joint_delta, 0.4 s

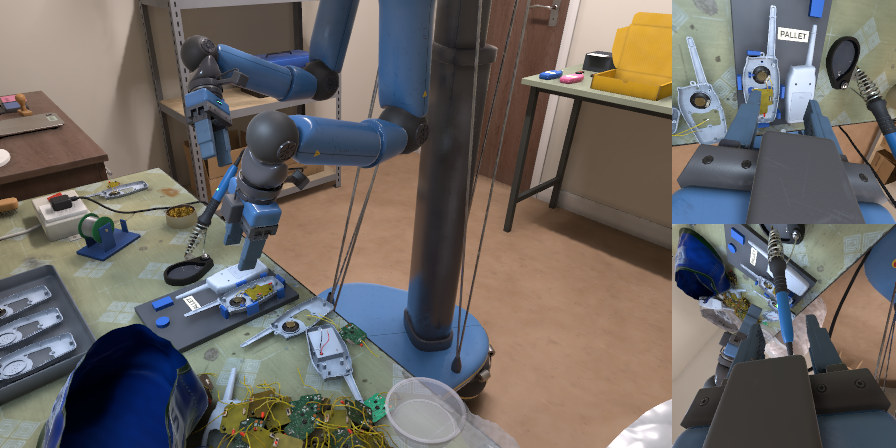R joints -30 11 103 39 -96 61, 411 134 205, -11 65 -75, -39 -72 -57, 50. L joints 39 -11 119 19 -99 -8, 367 351 116, 30 -18 -94, 39 -87 29, 52. Torso joints 663. Base. Camera 301 1057 552, -12 -87 -49, -99 14 0

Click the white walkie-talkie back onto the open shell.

R534505549517437511500 L315505446356511717511 B500500500
